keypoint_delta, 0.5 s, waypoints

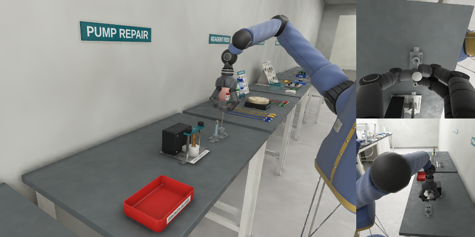R 245 332 1180, -2 100 -7, 83 -2 -55, 8, tips 0 -17 158, 15 14 160, -15 13 160. Camera 1289, 1 31 95, 100 -4 0

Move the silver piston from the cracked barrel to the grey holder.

R500531499507501496494501504t500506497i500494497m500495497
